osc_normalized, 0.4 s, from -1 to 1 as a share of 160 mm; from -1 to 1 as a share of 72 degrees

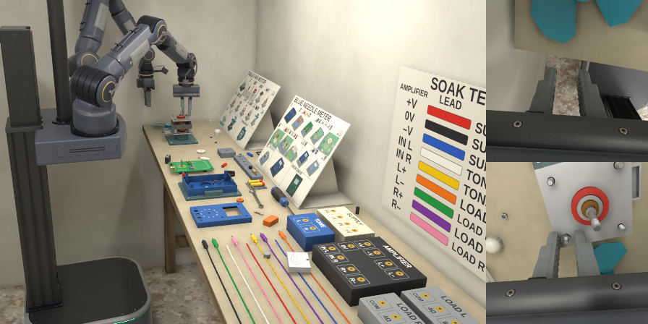R 475 204 116, 0 0 -100, -98 21 0, 16. L 342 381 123, 2 0 -100, 2 -100 0, 23. Base. Camera -75 -1843 646, 35 87 -34, 93 -36 3

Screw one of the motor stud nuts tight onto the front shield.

[0.000, -0.003, 0.000, -0.002, 0.000, 0.661, 0.71, 0.000, 0.000, 0.000, 0.000, 0.000, 0.000, 0.59, 0.000, 0.000, 0.000]
